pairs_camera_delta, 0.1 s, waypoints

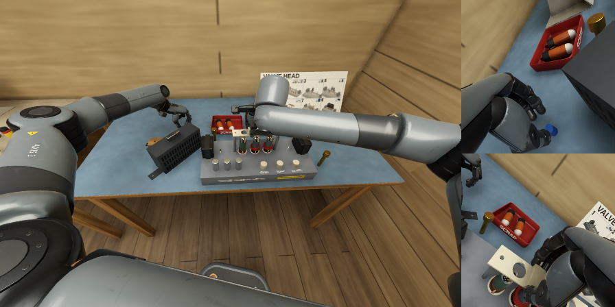R 78 -92 584, 1 66 75, -6 -75 66, 30, tips 17 22 123, 25 68 124, 6 69 124, -13 42 57. L -244 -149 803, 0 65 76, -72 53 -45, 24, tips 16 -26 124, 25 -67 125, 6 -67 125, -13 -40 67. Camera 1358, 0 -66 -75

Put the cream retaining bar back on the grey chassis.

R: position x=-1 y=+1 z=+2 rotation rx=-0.5 ry=+1.8 rz=-0.3 grip=-14 thumb thumb_x=+3 thumb_y=+28 thumb_z=-9 index index_x=-1 index_y=-15 index_z=-4 middle middle_x=+0 middle_y=-12 middle_z=-4 ring ring_x=+0 ring_y=-1 ring_z=+0 | L: position x=+0 y=+0 z=+0 grip=+1 thumb thumb_x=+0 thumb_y=+0 thumb_z=+0 index index_x=+0 index_y=+0 index_z=+0 middle middle_x=+0 middle_y=+0 middle_z=+0 ring ring_x=+0 ring_y=+0 ring_z=+0
